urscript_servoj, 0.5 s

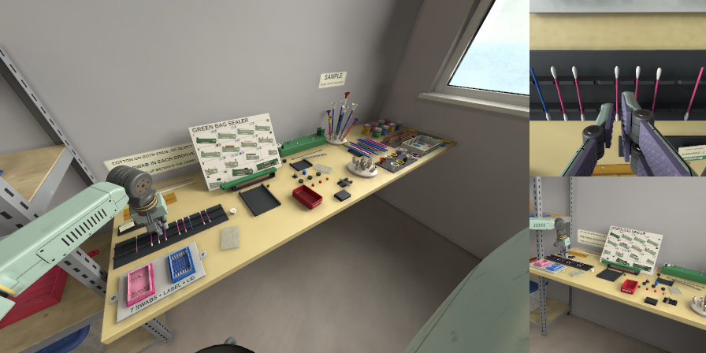R joints -63 97 87 108 92 81 133, 754 66 48, 24 0 -97, 0 100 0, 8. Torso joints 572. Base. Camera 231 -44 557, 69 -41 -59, -51 -86 0
servoj([-1.0940, 1.6985, 1.5161, 1.8925, 1.6051, 1.4167, 2.3274])
rq_move(238)
set_torso([0.572])
set_base([0.000, 0.000, 0.0000])

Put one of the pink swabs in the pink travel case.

servoj([-1.0947, 1.6786, 1.5447, 1.9003, 1.6339, 1.3946, 2.3279])
rq_move(255)
set_base([0.000, 0.000, 0.0001])
